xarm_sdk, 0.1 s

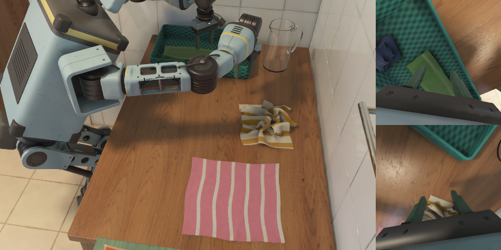R 656 -239 119, -1 0 -100, 99 16 -1, 61. L 612 7 124, -1 0 -100, -99 -17 1, 61. Base. Camera -92 -1239 1021, 32 64 -70, 89 -45 0
right.set_servo_cartesian([656.3, -238.9, 119.4, -179.5, -0.1, 99.0])
right.set_gripper_position(468)
left.set_servo_cartesian([611.7, 6.8, 124.5, 179.6, -0.1, -80.5])
left.set_gripper_position(470)
base.move(0.0, 0.0, 0.0)

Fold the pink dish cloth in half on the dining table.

right.set_servo_cartesian([656.1, -238.4, 119.5, -179.5, 0.0, 99.1])
left.set_servo_cartesian([611.5, 7.0, 124.9, 179.7, -0.2, -80.5])
base.move(-9.5, -19.4, -5.8)
